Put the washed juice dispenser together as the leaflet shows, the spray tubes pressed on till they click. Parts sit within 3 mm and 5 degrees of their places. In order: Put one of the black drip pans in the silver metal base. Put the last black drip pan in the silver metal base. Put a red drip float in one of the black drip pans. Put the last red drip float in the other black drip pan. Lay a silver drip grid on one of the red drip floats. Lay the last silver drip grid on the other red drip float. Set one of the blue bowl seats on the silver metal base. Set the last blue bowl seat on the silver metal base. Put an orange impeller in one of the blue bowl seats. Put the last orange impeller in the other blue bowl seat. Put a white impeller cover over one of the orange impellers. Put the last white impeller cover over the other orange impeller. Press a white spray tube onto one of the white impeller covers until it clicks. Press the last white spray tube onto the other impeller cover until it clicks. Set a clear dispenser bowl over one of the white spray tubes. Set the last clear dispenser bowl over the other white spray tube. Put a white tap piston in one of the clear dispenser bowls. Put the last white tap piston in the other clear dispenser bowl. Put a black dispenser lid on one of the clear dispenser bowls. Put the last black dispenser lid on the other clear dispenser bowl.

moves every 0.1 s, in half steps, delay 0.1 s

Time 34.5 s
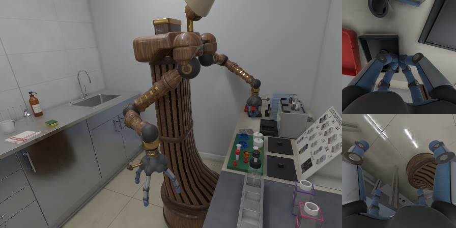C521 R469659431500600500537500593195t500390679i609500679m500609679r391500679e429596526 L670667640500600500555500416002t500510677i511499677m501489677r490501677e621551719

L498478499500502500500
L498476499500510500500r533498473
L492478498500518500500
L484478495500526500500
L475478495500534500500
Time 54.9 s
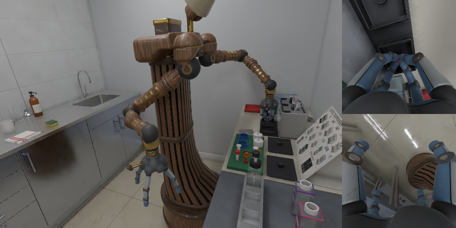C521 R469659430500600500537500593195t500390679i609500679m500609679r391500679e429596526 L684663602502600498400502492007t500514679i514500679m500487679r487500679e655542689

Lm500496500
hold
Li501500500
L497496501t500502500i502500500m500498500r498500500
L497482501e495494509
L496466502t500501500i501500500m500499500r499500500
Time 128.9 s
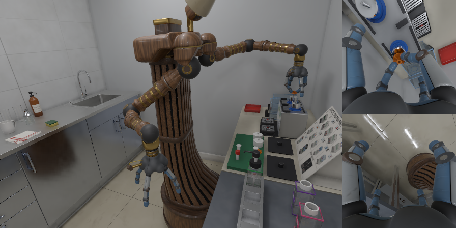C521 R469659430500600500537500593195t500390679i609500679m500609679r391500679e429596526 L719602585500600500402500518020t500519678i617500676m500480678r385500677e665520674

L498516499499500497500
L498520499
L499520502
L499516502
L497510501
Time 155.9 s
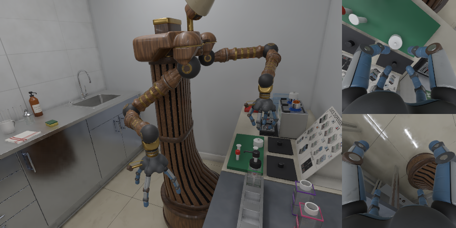C521 R469659430500600500537500593195t500390679i609500679m500609679r391500679e429595526 L631636519500600501424499565072t500545679i546500679m500454679r455500679e676532605

L487554495
L496536500
L499520502
L498510503
L499504502
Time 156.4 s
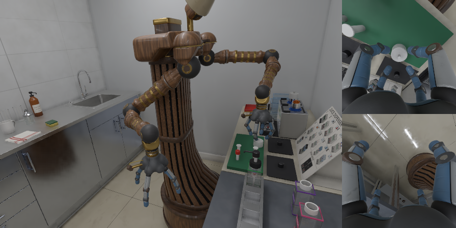C521 R469659430500600500537500593195t500390679i609500679m500609679r391500679e429595526 L627649516500600500424500565072t500545679i546500679m500454679r455500679e675541599

hold
hold
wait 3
L500498504
L501498505
hold
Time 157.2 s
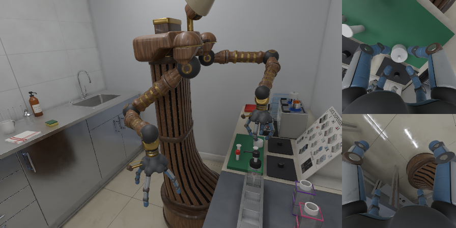C521 R469659430500600500537500593195t500390679i609500679m500609679r391500679e429595526 L627650516500600500424500565072t500545679i546500679m500454679r455500679e675541600

hold
hold
L499514502
L499530502
L499540502
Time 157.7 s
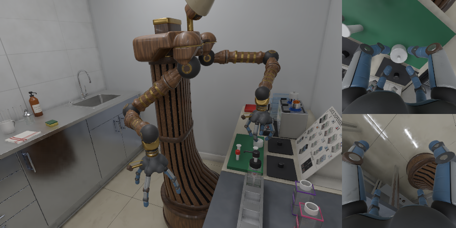C521 R469659430500600500537500593195t500390679i609500679m500609679r391500679e429595526 L627653516500600500424500565072t500545679i546500679m500454679r455500679e675543599

L499544502t500498500i496500500m500503500r503500500
L498534503t500492500i491500500m500509500r508500500
L498518503t500499499i497500499m500502499r502500499
L499508502t500494498i491500497m500509497r509500497
L499502502t500497500i496500500m500504500r503500500
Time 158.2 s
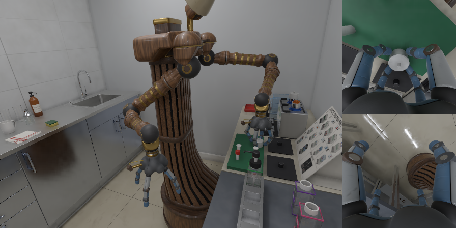C521 R469659430500600500537500593195t500390679i609500679m500609679r391500679e429595526 L627661516500600500424500565062t500541678i540500679m500460679r459500678e674547598

Lt500497501m500503501
Lt500498501i503500501m500497501r496500501
Lt500501500i499500500m500501500r501500500
Lt500495498i491500497m500509497r509500497
Lt500489496i482500493m500518493r518500494
Lt500486495i479500491m500521491r520500492
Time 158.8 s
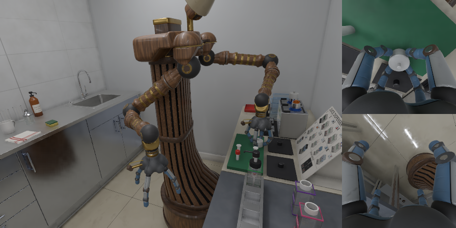C521 R469659430500600500537500593195t500390679i609500679m500609679r391500679e429595526 L627661516500600500424500565054t500537678i536500678m500464678r463500678e674548598

hold
Lt500488495
L499496502
L499488502
L501476503
L506456506e505480515
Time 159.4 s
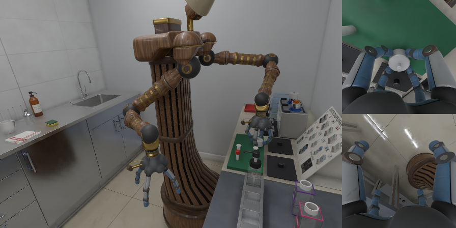C521 R469659430500600500537500593195t500390679i609500679m500609679r391500679e429595526 L627660516500600500424500565052t500536678i535500678m500465678r464500678e674547598

L514438511
L531424518
L546418525
L559418530
L566424534
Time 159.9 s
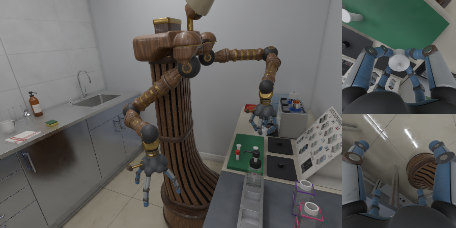C521 R469659430500600500537500593195t500390679i609500679m500609679r391500679e429595526 L638638521500600500424500565052t500536678i535500678m500465678r464500678e677532611

L572432536
L575436538
L577438539
L579442540
L579442540
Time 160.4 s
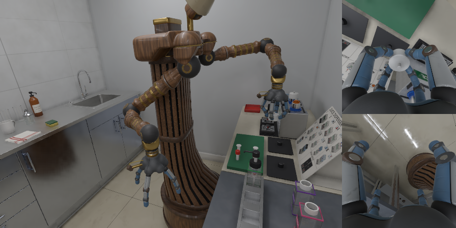C521 R469659430500600500537500593195t500390679i609500679m500609679r391500679e429595526 L657622530500600500424500565052t500536678i535500678m500465678r464500678e677521626

L579442540
L579444540
L580444541
L580444541
L580448541
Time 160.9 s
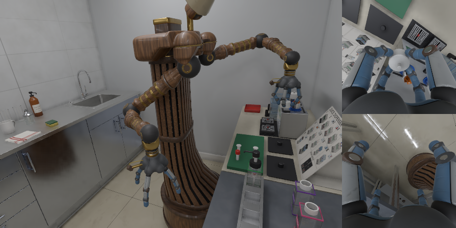C521 R469659430500600500537500593195t500390679i609500679m500609679r391500679e429595526 L680606541500600500424500565052t500536678i535500678m500465678r464500678e674512641

L584454543
L581464539
L567490533
L544514524
L521528512
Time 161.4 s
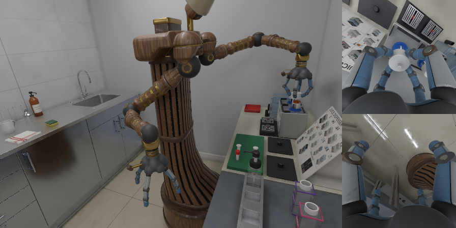C521 R469659430500600500537500593195t500390679i609500679m500609679r391500679e429595526 L702599551499600500424500565052t500536678i535500678m500465678r464500678e672510650

L504530505
L497522501
L497512501
hold
hold
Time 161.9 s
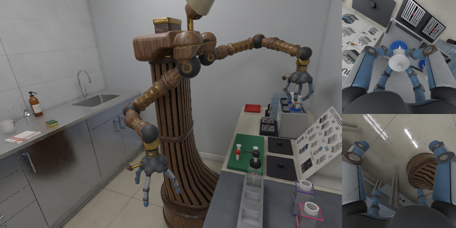C521 R469659430500600500537500593195t500390679i609500679m500609679r391500679e429595526 L702605552500600500424500565052t500536678i535500678m500465678r464500678e673513649

hold
L499504502
L498510499502500501500i481499491m499518492
L498514499
L500516500
L499514502
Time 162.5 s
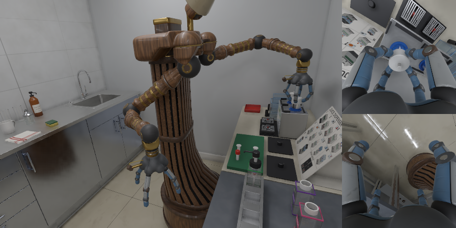C521 R469659430500600500537500593195t500390679i609500679m500609679r391500679e429595526 L703608551499600501424499565052t500536678i535500678m500465678r464500678e673515648

L496510502
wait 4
Lt500494497i490500496m500509496r510500496
Lt500499500i499500500m500501500r501500500
Lt500501500i501500500m500499500r499500500
Lt500502500i501500500m500499500r499500500
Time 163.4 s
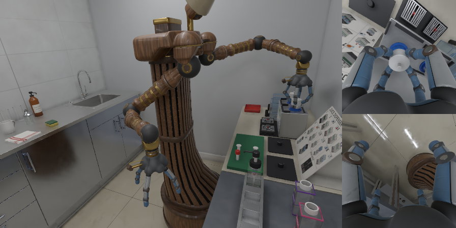C521 R469659430500600500537500593195t500390679i609500679m500609679r391500679e429595526 L702609552499600501424499565054t500537678i536500678m500463678r462500678e674516648

L499500502t500502500i502500500m500498500r498500500
Lt500502500m500498500r498500500
Li502500500
Li502500500m500498500
L499490502t500503500i505500500m500496500r497500500
L499474502t500503500m500496500r497500500
L497462501t500495500i494500500m500505500r505500500
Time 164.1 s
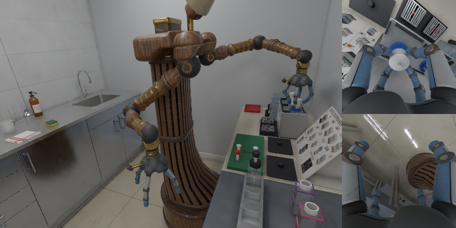C521 R469659430500600500537500593195t500390679i609500679m500609679r391500679e429595526 L703607552499600501424499565064t500542678i542500678m500458678r458500678e673515648

L497458501t500489500i489500500m500511500r511500500
L490454497500502500500t500489500i489500500
L476448486500506500500t500498499i497500499m500503499r503500499
L456458469500510500500t500494497i490500496m500509496r509500496
L431482452500512500500t500501500i500501500m500499500r500499500
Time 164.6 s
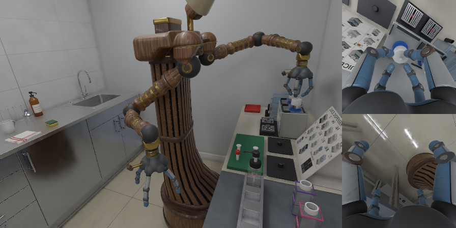C521 R469659430500600500537500593195t500390679i609500679m500609679r391500679e429595526 L697595548500600501427499568044t500532677i531500678m500469677r469500677e672508647

L416506441500512500500t500495499i493500498m500507498r507500498
L415524440500512500500t500492498i489500496m500511496r511500496
L415534443500512500500t500488495i483500492m500517492r517500492
L416538445499512502500t500503502i505500503m500495503r495500503
L416542445499512502500t500504502i505500503m500495503r495500503
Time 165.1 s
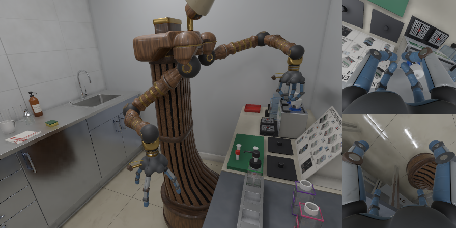C521 R469659430500600500537500593195t500390679i609500679m500609679r391500679e429595526 L676600532500600501435499576019t500521674i517500672m500482672r483500672e675509636

L417544444499512502500t500508504i512500506m500488506r488500506
L419542445498512499500t500503502m500495503
L418542446498512499500i505500502r496500502
L419542445499512502500
L419542445499514502500
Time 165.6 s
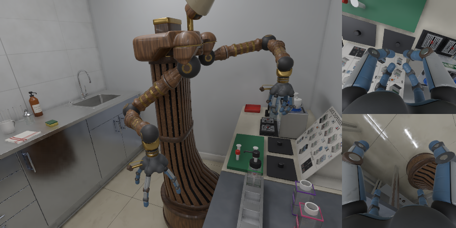C521 R469659430500600500537500593195t500390679i609500679m500609679r391500679e429595526 L653613516500600501444499583039t500530679i529500678m500471679r471500678e676516616

L418544446497514501500
L421542446498512499500
L419542445498512499500
L419544445497512501500
L420546447497512501500
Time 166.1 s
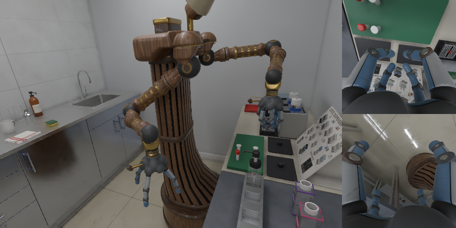C521 R469659430500600500537500593195t500390679i609500679m500609679r391500679e429595526 L628627498500600501456499590040t500530679i530500679m500470679r470500679e672527587

L421548448498512499500
L426548452497512501500
L435548457497512501500
L452546471498508499500
L476538486498504499500
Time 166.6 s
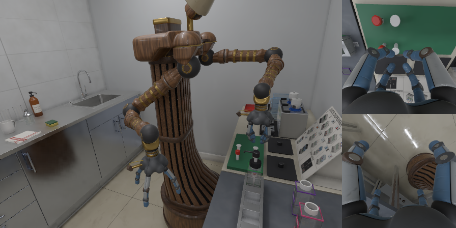C521 R469659430500600500537500593195t500390679i609500679m500609679r391500679e429595526 L611640486500600501465499594040t500530679i530500679m500470679r470500679e665535570

L492526498
L498516503
hold
L499500502
hold
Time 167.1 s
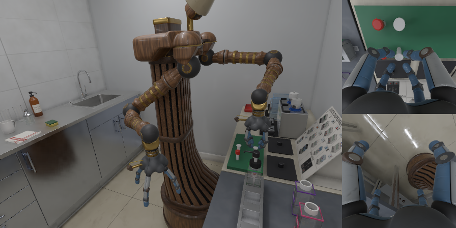C521 R469659430500600500537500593195t500390679i609500679m500609679r391500679e429595526 L609646484500600500466500594040t500530679i530500679m500470679r470500679e662539566

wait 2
L500514504
L500530504
L499540502
L500542500500502500500t500497500i498500500m500503500r502500500
L498534503t500491500i492500500m500509500r508500500
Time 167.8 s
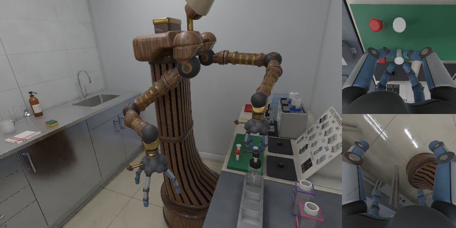C521 R469659430500600500537500593195t500390679i609500679m500609679r391500679e429595526 L609652485500600500466500594040t500530679i530500679m500470679r470500679e662543566

L498518503t500488500i488500500m500512500r511500500
L501506503t500488500i488500500m500513500r512500500
Lt500494500i489500500m500506500r511500500
Lt500495500i494500500m500507500r506500500
Lt500497498i497500498m500505497r503500498
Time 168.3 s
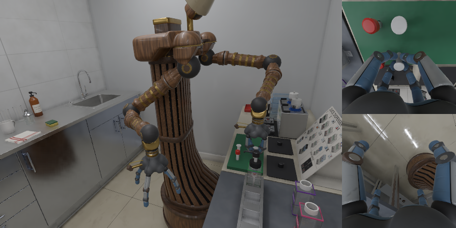C521 R469659430500600500537500593195t500390679i609500679m500609679r391500679e429595526 L609657485500600500467500594015t500517680i517500680m500482680r482500680e661546565

Lt500493496i493500495m500511494r508500494
Lt500490494i488500492m500515491r513500492
Lt500492495i491500494m500512493r510500494
Lt500492496i491500495
hold
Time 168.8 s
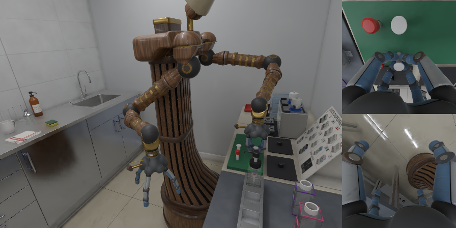C521 R469659430500600500537500593195t500390679i609500679m500609679r391500679e429595526 L609657485500600500467500594012t500515679i515500678m500484679r483500679e661546565

hold
L499484502
L499470502
L501464505500496500500
L506460510500494500500
